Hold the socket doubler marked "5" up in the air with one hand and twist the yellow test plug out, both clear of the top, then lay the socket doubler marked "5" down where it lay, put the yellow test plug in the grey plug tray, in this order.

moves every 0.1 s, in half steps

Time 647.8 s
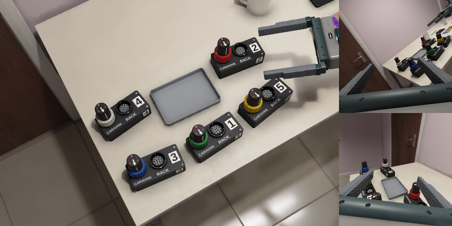C565 R550723392402521498500511599128e648765339 L455716271502507600594535496128e481772151

R501498497500500500468 L501498497500500500460
R504500498501498497500 L506500503498502501460
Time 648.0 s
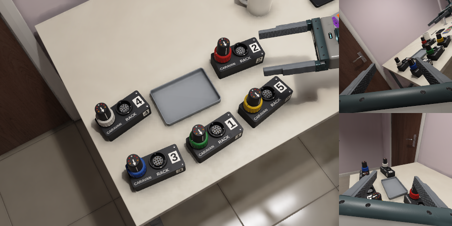C565 R550723392402521498500511599096e648765339 L455716271502507600594535496101e481772151

R508504498504494495500 L514504513496506502460
R514514497508488489500 L526512531493516504500
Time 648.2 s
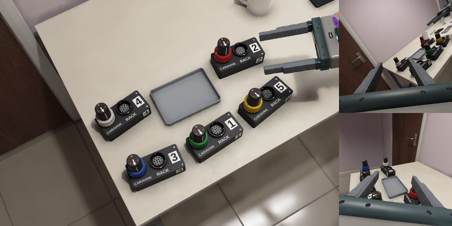C565 R551723392402522497499510599096e648764339 L456716272503508600593535494076e480771151

R521524498510480481500 L542520552487524505500
R529534498512474475500 L554526571483532507500
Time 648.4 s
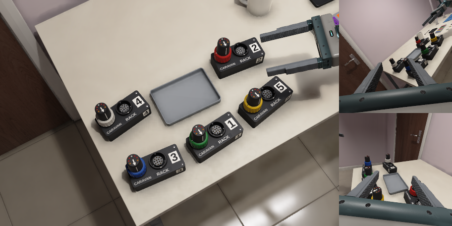C565 R553726392404528491493507600096e649762341 L460718277511512599592536485076e478770154

R534540500514472472500 L563532579480536509500
R538542500515470469500 L565532583480540509500
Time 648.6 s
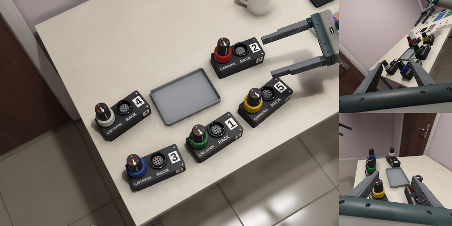C565 R555729392408536485485504599096e651758344 L465721285521519596589538473076e475767160

R538542500517468468500 L568534584478540510500
R538542500517468468500 L568534584478540510500
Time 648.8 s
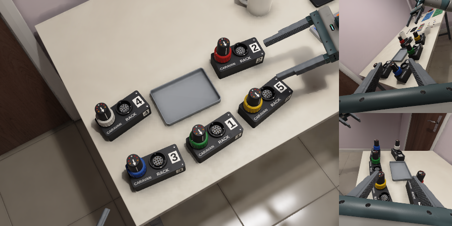C565 R558732393412543480478502598096e652753347 L470724290530523593585538463076e471763167

R538542500517468468500 L570536583478540510500
R538544500517468468500 L571536584478540510500
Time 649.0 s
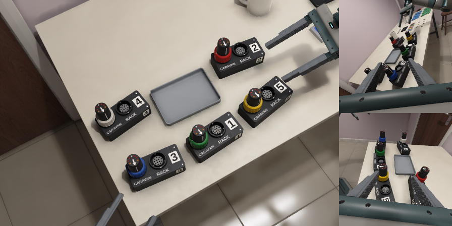C565 R562737393420554473467499594096e653749350 L477728300542532585577537448076e469759176

R538546500517468468500e520428532 L572540586478540510500
R538550498517468468500e526426527 L574544587478540510500
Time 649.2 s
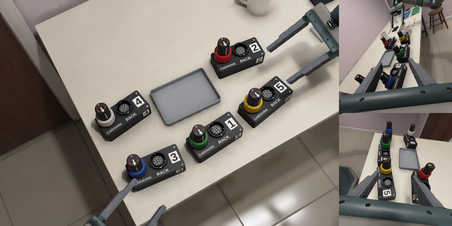C565 R565741393429562469458498591096e654744353 L483731307551538577569535437076e467755185

R537554496517468468500e523426526 L577548588478538510500
R531562494517470468500e520428524 L578552585481534510500
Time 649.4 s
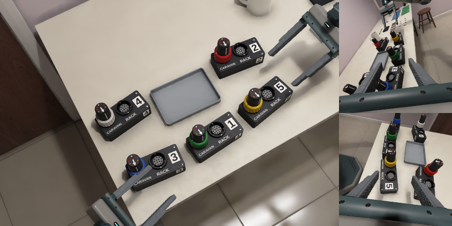C565 R568746393438570465450498586096e656738355 L489736315558544568560532427076e467751196

R524570489517470468500e513440520 L576554582484530509500
R516566487513476474500e504460516 L563548566488522507500
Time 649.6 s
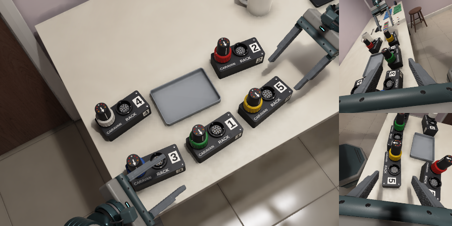C565 R570753392448577464442499581096e658732357 L496740322563549560553530421076e469747205

R509552488510482481500e499478512 L547536549491516505500
R506534490507488487500 L529520528
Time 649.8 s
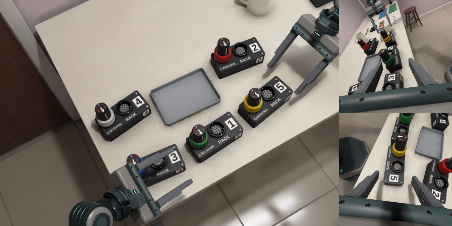C565 R570757391453581463438500578096e658730358 L499743326565551556549529418076e471746212

hold
L505502502
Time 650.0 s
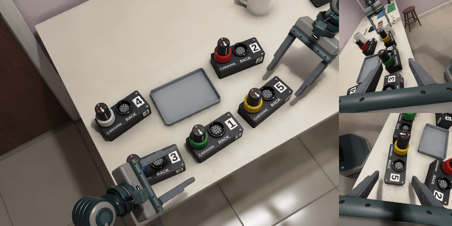C565 R570759391456582463437500577096e658729358 L500744327565551556548529417076e472745214

hold
L502498499
hold
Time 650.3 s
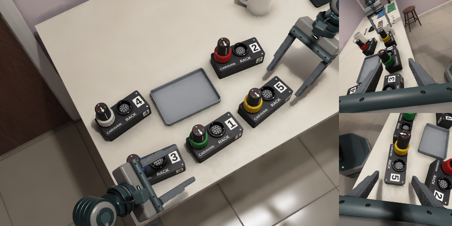C565 R571759391456582463436500577096e658729358 L500744327565551556548529417076e472745214

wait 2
R501496497 L503496496
R500494496 L502494495
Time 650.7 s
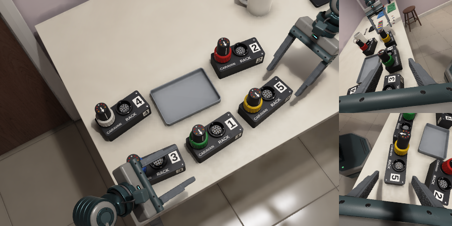C565 R570759391456582464436500577096e658729358 L501744327565551556548529417076e472745214

hold
hold
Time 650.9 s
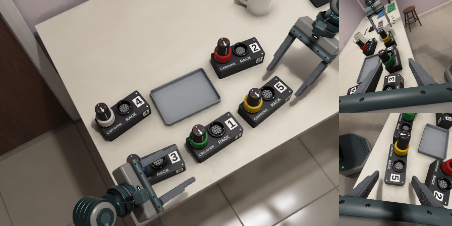C565 R570758391456582464436500577096e658729358 L500744327565551556548529417076e472745214

hold
R501498497
R496506493
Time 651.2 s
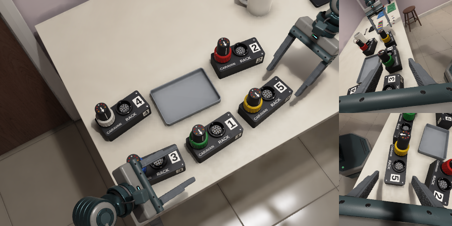C565 R570758391456582464436500577096e658729358 L500744327565551556548529417076e472745214

R491518487
R480538479
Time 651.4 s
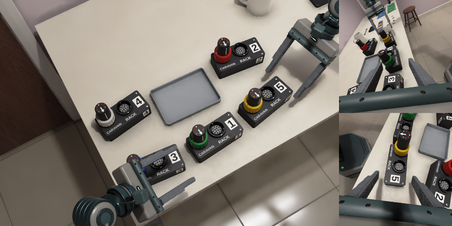C565 R569760390456582464437500577096e658729358 L500744327565551556548529417076e472745214

R471554472
R469558472
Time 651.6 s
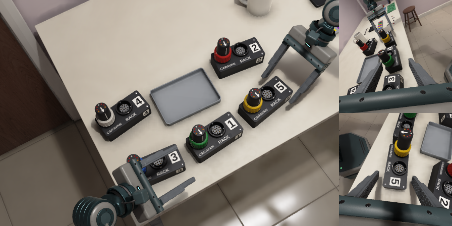C565 R567765387456582463436500577096e658731358 L500744327565551556548529417076e472745214

R472552474
R480536479
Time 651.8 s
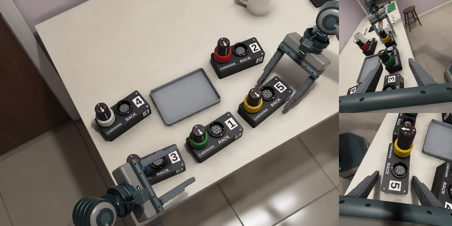C565 R564770386456582463436500577096e658732357 L500744327565551556548529417076e472745214

R487522484
R493510492
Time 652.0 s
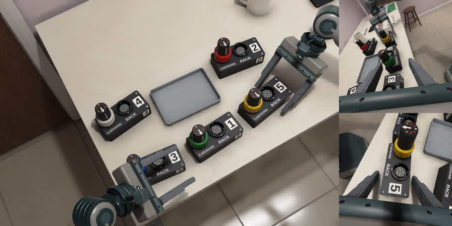C565 R563771385456582463436500577096e658733357 L500744327565551556548529417076e472745214

hold
R501500497
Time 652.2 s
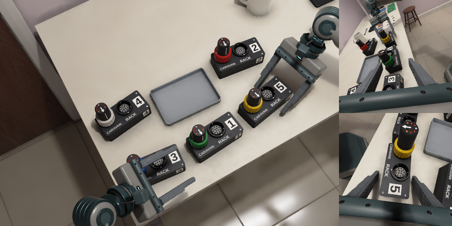C565 R563772384456582463436500577096e658733357 L500744327565551556548529417076e472745214

R501498497501500502460
R501498497501500502460
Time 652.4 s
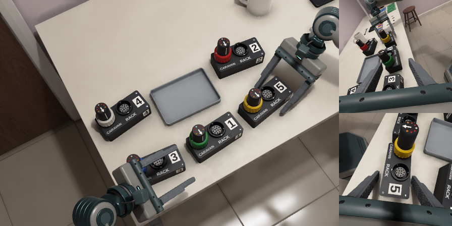C565 R563772384456582464436500577078e658734356 L500744327565551556548529417076e472745214

R501498497500500500460
R501498497500500500460
R501498497500500500490
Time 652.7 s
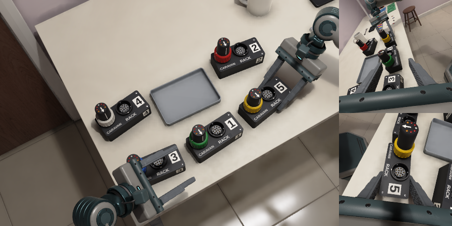C565 R563772384455582464436500577070e658734356 L500744327565551556548529417076e472745214

R501498497500500500490
R501498497500500500490
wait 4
R501494497 L501496497
R501486497e499482503 L501486497e504486507
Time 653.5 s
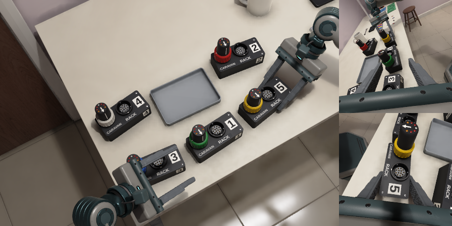C565 R563772384455582464437500577070e658734356 L500744327565551556548529417076e472745214

R501470497e499466503 L501472497e504472507
R501452497e497452504 L501454497e504456507
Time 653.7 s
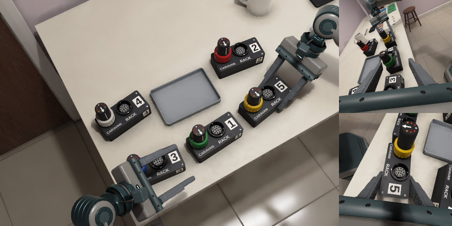C565 R563770384456582464436500577070e658732356 L500741327565551556548529417076e472743214

R501438497e497446504 L503442496e501444506
R502426499e496442505 L503430496e499436507
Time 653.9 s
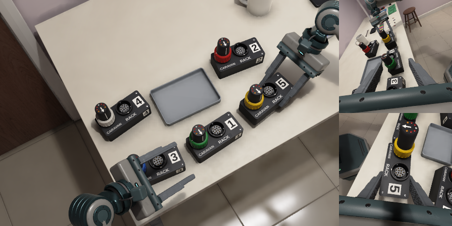C565 R563766384456582464436500577070e658727356 L500738327565551556548529417076e472739214

R502426499e496440505 L502430499e499434507
R502432499e497440504 L501436497e499438507
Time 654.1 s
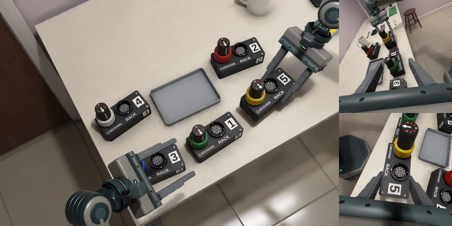C565 R563759384456582464436500577070e658722357 L500730327565551556548529417076e472734214

R501438497e497444504 L501442497e500442504
R501442497e497446504 L501444497e500444504
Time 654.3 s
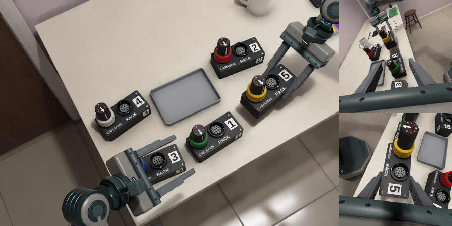C565 R563754384456582464436500577070e658717357 L500726327565551556548529417076e472729214

R501442497e496448502 L501444497e500444504
R501444497e496446502 L501446497e502444504
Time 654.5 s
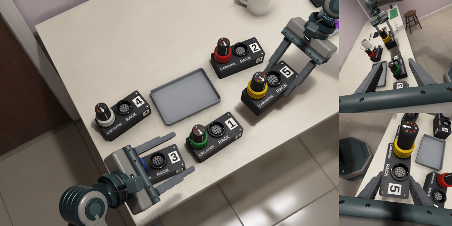C565 R563751384456582464436500577070e658713357 L500722327565551556548529417076e471724214

R501440497e496444502 L503442496e503442505
R501438497e497442504 L503442496e503442505
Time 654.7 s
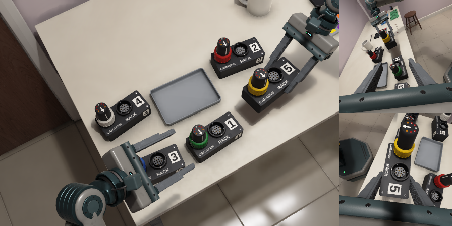C565 R563745384456582464436500577070e658708357 L500716327565551556548529417076e472720214

R501440497e497444504 L503442496e503442505
R501442497e498444501 L501446497e502444504
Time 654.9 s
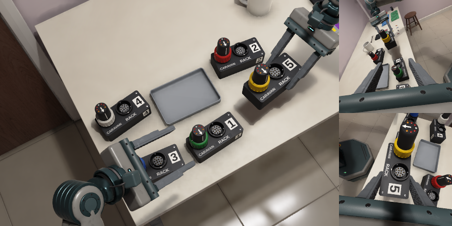C565 R563740384456582464436500577070e658703357 L500712327565551556548529417076e472715214

R501452497e498446501 L501454497e504446503
R501464497e498458501 L501466497e504458503
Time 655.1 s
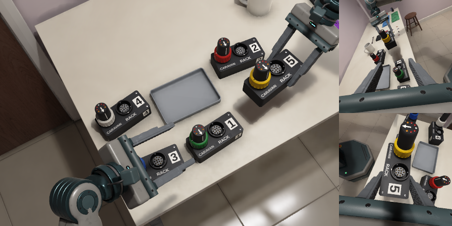C565 R563736384456582464436500577070e658698357 L500708327565551556548529417076e472710214

R503478496
hold
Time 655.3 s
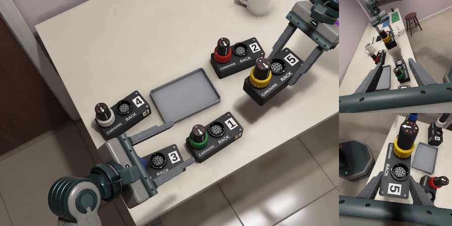C565 R563735384456582464436500577070e658696356 L500707327565551556548529417076e472708214

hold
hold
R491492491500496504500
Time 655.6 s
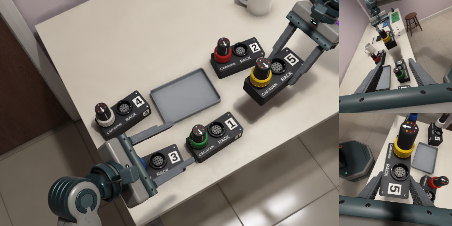C565 R563735384456582464437500577070e658696356 L500707327565551556548529417076e472708214

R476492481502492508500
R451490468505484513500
